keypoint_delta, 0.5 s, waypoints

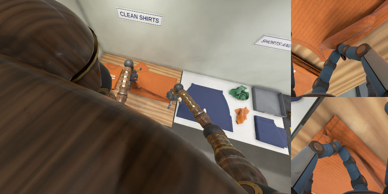R 286 1051 356, 0 100 0, -96 0 28, 0, tips 0 -9 179, 116 0 177, 0 11 179, -116 0 177. L -143 970 541, 0 100 0, 96 0 -28, 0, tips 0 10 179, 129 0 171, 0 -10 181, -116 0 177. Base. Head 38 70. Camera 1937, 0 94 33, 100 0 0

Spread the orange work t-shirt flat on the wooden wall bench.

R506506518498501491498501491t500524483i500500500m500466474r500500500 L507513529499501493499501493t500476484i501500499m500537471r500500500
